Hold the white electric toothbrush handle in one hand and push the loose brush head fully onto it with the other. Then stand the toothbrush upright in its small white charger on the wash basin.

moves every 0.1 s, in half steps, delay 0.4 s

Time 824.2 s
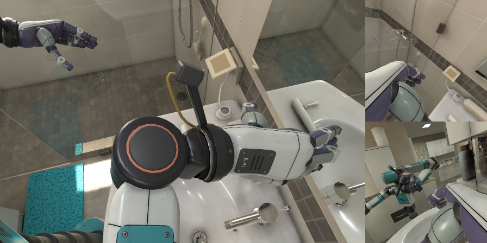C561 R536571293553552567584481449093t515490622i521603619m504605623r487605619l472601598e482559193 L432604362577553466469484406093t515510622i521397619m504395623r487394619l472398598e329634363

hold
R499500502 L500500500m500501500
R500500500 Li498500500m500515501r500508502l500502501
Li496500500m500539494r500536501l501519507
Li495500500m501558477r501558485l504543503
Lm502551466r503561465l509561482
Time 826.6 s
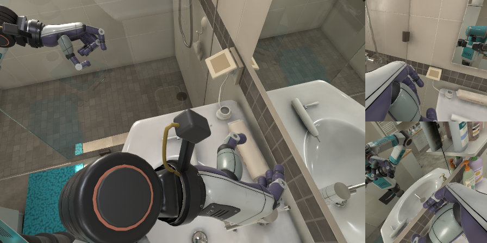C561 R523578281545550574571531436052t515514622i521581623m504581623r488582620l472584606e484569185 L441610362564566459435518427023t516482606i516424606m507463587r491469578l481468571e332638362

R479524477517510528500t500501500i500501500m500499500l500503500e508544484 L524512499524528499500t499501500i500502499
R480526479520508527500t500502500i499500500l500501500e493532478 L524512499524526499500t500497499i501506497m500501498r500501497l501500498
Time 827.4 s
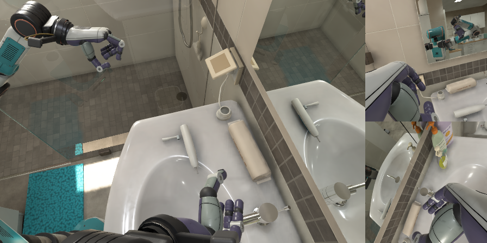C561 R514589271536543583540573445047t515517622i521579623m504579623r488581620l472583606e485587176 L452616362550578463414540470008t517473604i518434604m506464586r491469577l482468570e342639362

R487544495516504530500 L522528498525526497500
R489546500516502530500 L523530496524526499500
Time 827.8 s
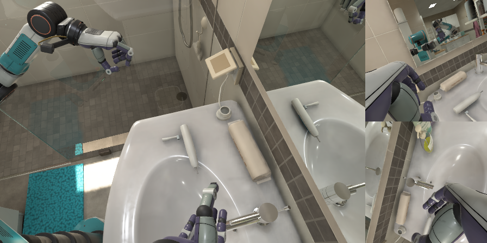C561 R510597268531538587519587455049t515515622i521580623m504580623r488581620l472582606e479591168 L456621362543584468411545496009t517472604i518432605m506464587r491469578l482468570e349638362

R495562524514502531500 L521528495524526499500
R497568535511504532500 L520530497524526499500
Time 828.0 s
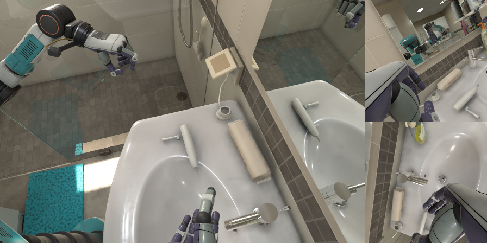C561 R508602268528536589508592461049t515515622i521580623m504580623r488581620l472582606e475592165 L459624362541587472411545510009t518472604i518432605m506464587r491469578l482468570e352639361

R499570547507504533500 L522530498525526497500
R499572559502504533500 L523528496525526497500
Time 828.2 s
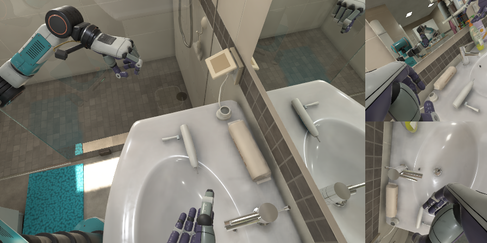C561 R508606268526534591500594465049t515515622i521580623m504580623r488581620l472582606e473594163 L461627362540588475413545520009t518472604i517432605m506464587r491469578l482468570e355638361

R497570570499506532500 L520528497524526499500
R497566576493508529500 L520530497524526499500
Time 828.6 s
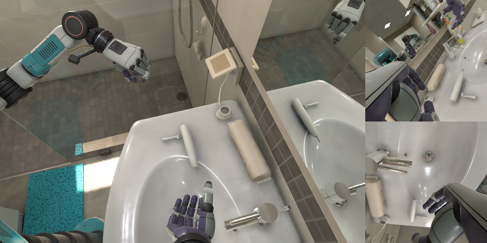C561 R507623278520532593473593474049t515515622i521580623m504580623r488581620l472582606e476596165 L466634361537592485422540548009t518472604i517432605m506464587r491469578l482468570e362637359

R488540570483516523500 L521530495524526499500
R488534564481518521500 L521528495524526499500
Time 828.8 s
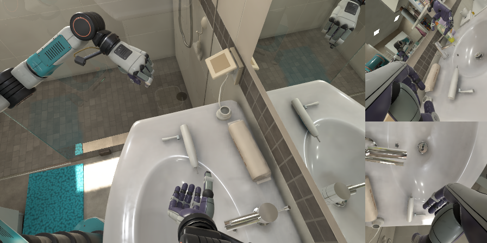C561 R507631286518535592461588474049t515515622i521580623m504580623r488581620l472582606e483597171 L468638361537593490427535559009t518472604i517432605m506464587r491469578l482468570e366636359

R489528558479518520500 L517524496522524498500
R488524553478518519500 L513518499518518498500
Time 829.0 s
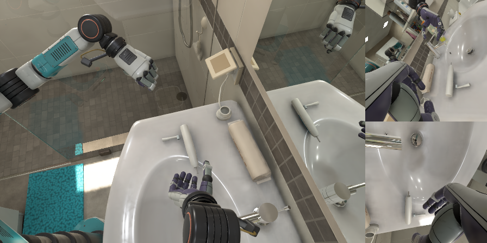C561 R506636293518540590453583472049t515515622i521580623m504580623r488581620l472582606e492600180 L470640361536593494432531567009t518472604i517432605m506464587r491469578l482468570e369635358

R486520548477520515500e525530585 L506514500511510500500
R487516544478520513500e519516578
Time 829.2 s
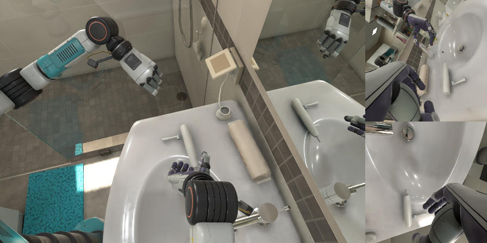C561 R505642302519550584441575469049t515515622i521580623m504580623r488581620l472582606e499605190 L473645360537593500442523578009t518472604i517432605m506464587r491469578l482468570e373634357

R489514539478520513500e514518576
R490514532477522510500e510516570
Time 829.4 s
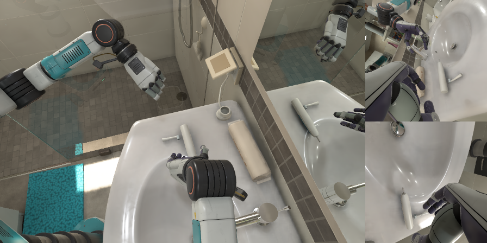C561 R504645307520556580435569468049t515515622i521580623m504580623r488581620l472582606e504611200 L475646360538593503448518583009t518472604i517432605m506464587r491469578l482468570e376633356

R490516531476522508500e506514569 L500498500
R492514531474522507500e503510570 L499500502
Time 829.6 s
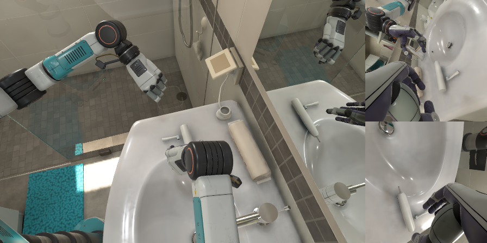C561 R502648313523566571427560467049t515515622i521580623m504580623r488581620l472582606e507614210 L476648360538592506452514586009t518472604i517432605m506464587r491469578l482468570e377632355

R494512528473522504500e501498569
R497512520473522503500
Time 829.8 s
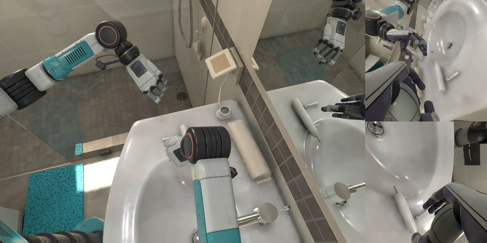C561 R501650317525574563421553468049t515515622i521580623m504580623r488581620l472582606e508616218 L476648360538592506452514587009t518472604i517432605m506464587r491469578l482468570e377633355

R498510516472520500500
R499512513471520497500
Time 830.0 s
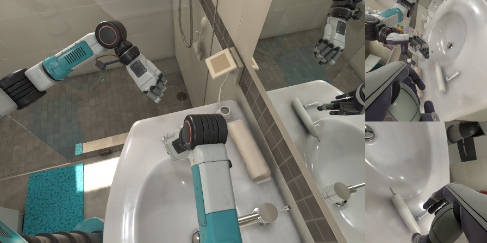C561 R501652320527580553417548470049t515515622i521580623m504580623r488581620l472582606e509618226 L476648360538592506452514586009t518472604i517432605m506464587r491469578l482468570e377633355

R501510509475516497500
R501508503482512497500
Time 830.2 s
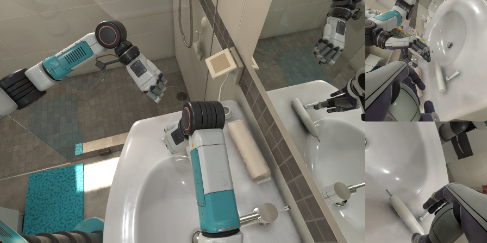C561 R500654322530586542414543472049t515515622i521580623m504580623r488581620l472582606e509618234 L476648360538592506451514586009t518472604i517432605m506464587r491469578l482468570e377633355

R502504501491508496500
R502502501496504499500
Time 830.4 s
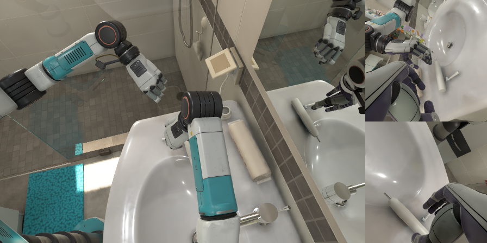C561 R500655324533590530412540474049t515515622i521580623m504580623r488581620l472582606e509618240 L476648360538592506451514586009t518472604i517432605m506464587r491469578l482468570e377633355

hold
hold
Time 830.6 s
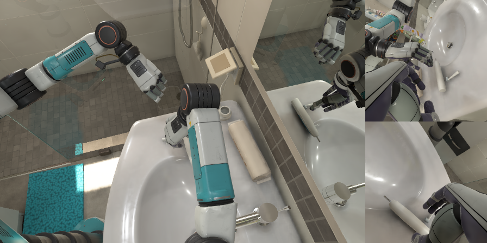C561 R500656324535592520411539476049t515515622i521580623m504580623r488581620l472582606e508618246 L476648360538592506451514586009t518472604i517432605m506464587r491469578l482468570e377633355

hold
L500498500
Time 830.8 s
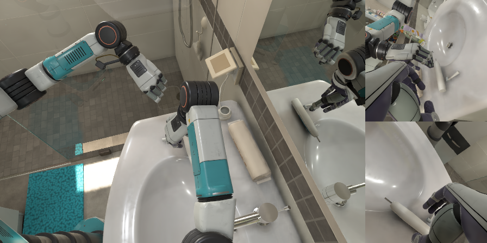C561 R501657324536592516411539477049t515515622i521580623m504580623r488581620l472582606e508618248 L476648360538592506452514586009t518472604i517432605m506464587r491469578l482468570e377633355

hold
R501500496
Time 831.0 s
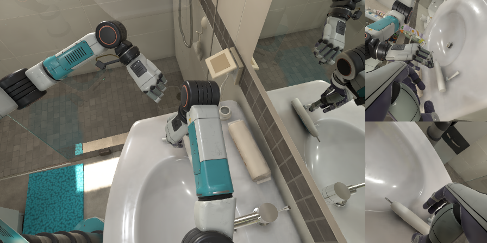C561 R501657324536592516411539477049t515515622i521580623m504580623r488581620l472582606e508618248 L476648360538592506451514586009t518472604i517432605m506464587r491469578l482468570e377633355

hold
hold
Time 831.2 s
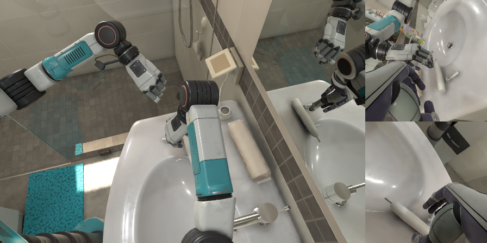C561 R500657324536592516411539477049t515515622i521580623m504580623r488581620l472582606e508618248 L475648360538592506451514586009t518472604i517432605m506464587r491469578l482468570e377633355

hold
R502516501502498505500t500502500i500497500m500498500r500498500l500496501
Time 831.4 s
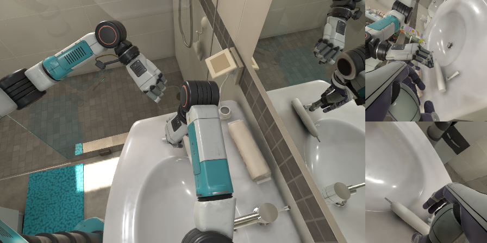C561 R501657324536592516411539477049t515515622i521580623m504580623r488581620l472582606e508618248 L476648360538592506451514586009t518472604i517432605m506464587r491469578l482468570e377633355

R504534500507496509500i500499500m500499500r500495500
R506550502508496512500t500507499i500496500m500498500
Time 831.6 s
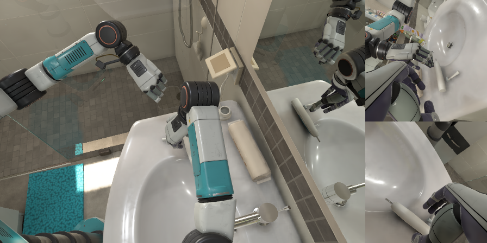C561 R501657324536592516411539477049t515515622i521580623m504580623r488581620l472582606e508618248 L476648360538592506452514586009t518472604i517432605m506464587r491469578l482468570e378632355

R506558502508494514500t500501500i500499500r500499500
R504554501505496510500t500502500i500498500m500497500r500499500
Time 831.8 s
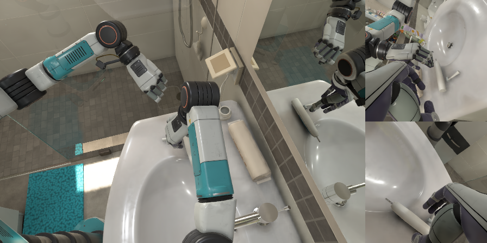C561 R501657324536592516411539477049t515515622i521580623m504580623r488581620l472582606e508618248 L476648360538592506452514586009t518472604i517432605m506464587r491469578l482468570e378632355

R502544501t500503500i500497500
R500532500t500499500i500499500m500499500
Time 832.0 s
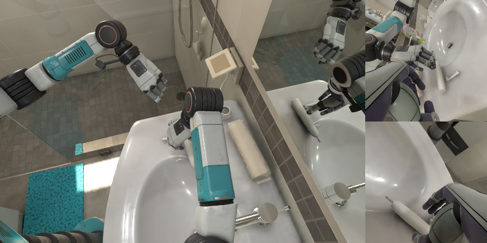C561 R502662324532593519409536477046t515517622i521578623m504579623r488578620l472578607e508619246 L476648360538592506452514586009t518472604i517432605m506464587r491469578l482468570e377632355

R500520500t500503500i500498500m500499500
R500510500t500499500i500501500l500499500
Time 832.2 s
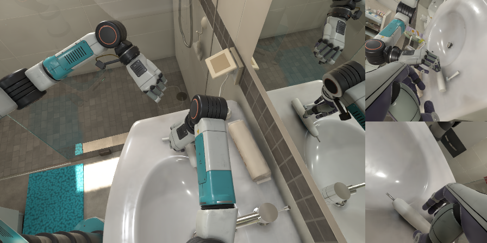C561 R502669324526594522408532476043t515519622i521577623m504578623r488577620l472578607e508622245 L476648360538592506452514586009t518472604i517432605m506464587r491469578l482468570e377633355

hold
Ri500501500
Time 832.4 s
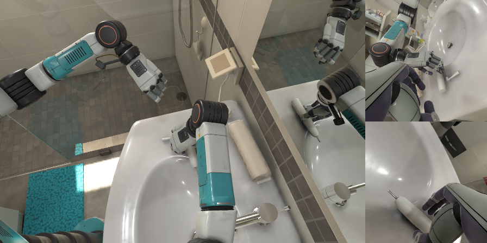C561 R502673325526594522408531476040t515520622i521575623m504576623r488576620l472578607e507624244 L476648360538592506452514586009t518472604i517432605m506464587r491469578l482468570e377633355

R500500500t500501500i500498500m500498500r500497500l500493501
R499500502t500504500i500495500m500495500r500494500l500490501 L499500502
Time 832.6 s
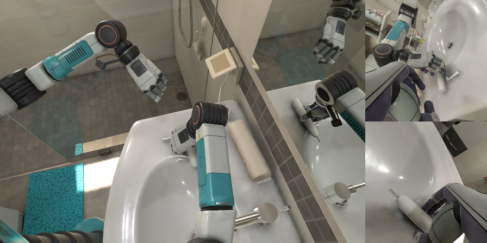C561 R502675325526594522408531476039t515520622i521575623m504576623r488576620l472578607e507625245 L476648360538592506452514586009t518472604i517432605m506464587r491469578l482468570e377633355

Rm500495500r500494500
Rt500504500i500495500m500495500r500494500
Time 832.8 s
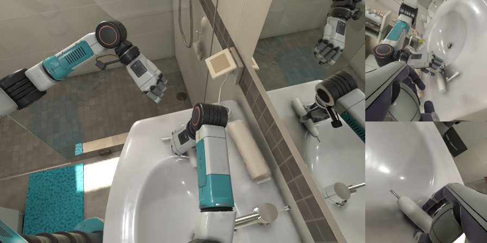C561 R502675324526594522408531476040t515520622i521575623m504575623r488576620l472577607e507625244 L476648360538592506452514586009t518472604i517432605m506464587r491469578l482468570e377633355

Rt500504500i500495500m500495500r500494500 L500500500
R500500500t500504500i500495500m500495500r500494500l500497500
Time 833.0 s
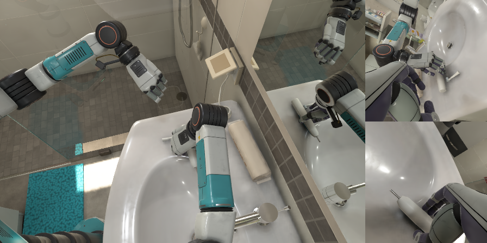C561 R502675324526594523408531476040t515520622i521575623m504575623r488576620l472576607e507625244 L476648360538592506452514586009t518472604i517432605m506464587r491469578l482468570e377633355

Rt500504500i500495500m500495500r500494500l500494500
R501500498t499500500i500497500m500499500l500494500
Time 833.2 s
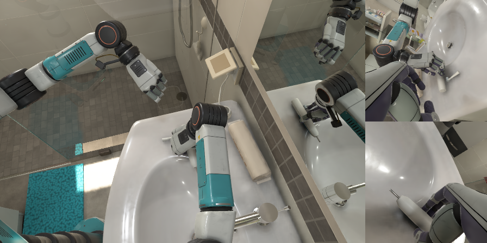C561 R502675324526594522408531476033t515523622i521571623m504571623r488570620l472568608e507625244 L476648360538592506451514586009t518472604i517432605m506464587r491469578l482468570e377633355

Rt500507498i500497499m500499499r500498499l500499500
Rt501515495i500494498m500498498r500498499
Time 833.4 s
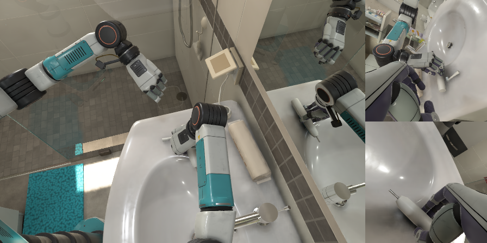C561 R502675325526594523408531476028t515525622i521568623m504568623r488567620l472567608e507625244 L476648360538592506451514586009t518472604i517432605m506464587r491469578l482468570e377633355

Rt502520493i500492498m500495498r500497499
Rt501518494i500491498r500498499
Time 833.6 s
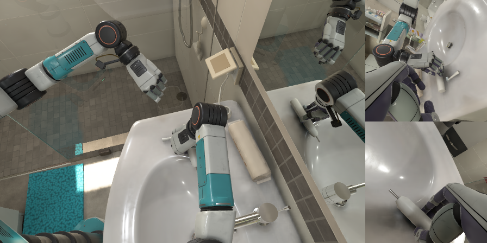C561 R502675325526594523408531476026t515525622i521566623m504566623r488564620l472563608e507625244 L476648360538592506451514586009t518472604i517432605m506464587r491469578l482468570e377633355

R500496500t501517495i500490498r500497499
R500484500t500516495 L500500500
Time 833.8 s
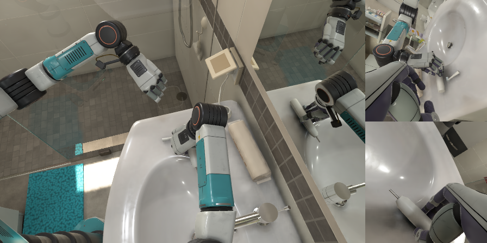C561 R502675325526594523408531476025t515525622i521566623m504566623r488563620l472562608e507625244 L476648360538592506452514586009t518472604i517432605m506464587r491469578l482468570e377633355

R500468500 L501500498
R502454505501498498500i499489498m500494498
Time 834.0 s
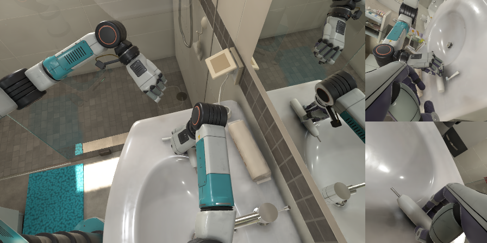C561 R502675325526594523408531476023t516528621i521567623m504566622r487563620l472563608e507625244 L475648360538592506451514586009t518472604i517432605m506464587r491469578l482468570e377633355

R509446514500496494500
R518452532499490485500
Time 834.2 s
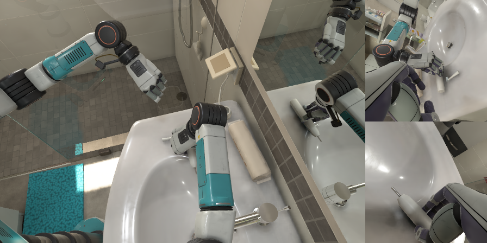C561 R502675325526594522408531476023t516528621i521567623m504566623r487563619l472563608e507625244 L476648360538592506452514586009t518472604i517432605m506464587r491469578l482468570e377633355

R526462551498486478500
R531470559496484473500
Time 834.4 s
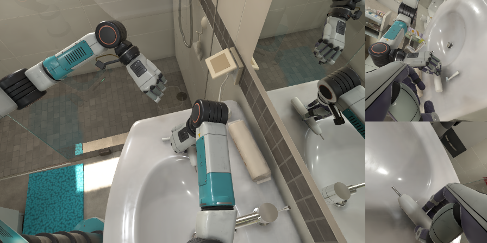C561 R502671325526594523408531476023t516528621i521567623m504566623r487563619l472563608e507624244 L476648360538592506452514586009t518472604i517432605m506464587r491469578l482468570e377633355

R531472563496482471500 L499500502
R531470563496482471500
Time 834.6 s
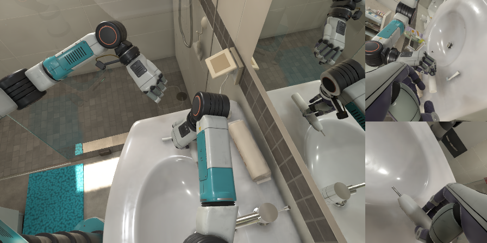C561 R504665327529593523410534474023t516528621i521567623m504566623r487563619l472563608e508622246 L476648360538592506452514586009t518472604i517432605m506464587r491469578l482468570e377633355

R532470562496482471500
R535470560498482471500
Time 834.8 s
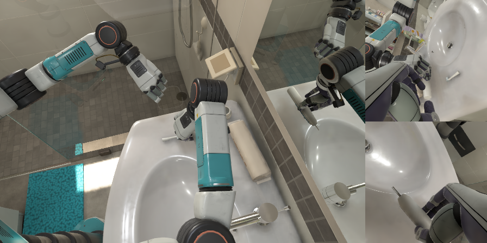C561 R507661333536590524415542468023t516528621i521567623m504566623r487563619l472563608e506620253 L476648360538592506452514586009t518472604i517432605m506464587r491469578l482468570e377633355

R533472560498482471500 L499500497500502500500
R525476546499486476500 L503506486502506501500
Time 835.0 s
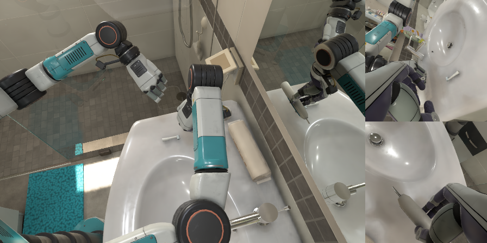C561 R511658340543586525423550462023t516528621i521567623m504566623r487563619l472563608e504617261 L476648360538592506452514586009t518472604i517432605m506464587r491469578l482468570e377633355

R517484534498490482500 L509516476505510504500
R509492521500494489500 L516530459508516507500
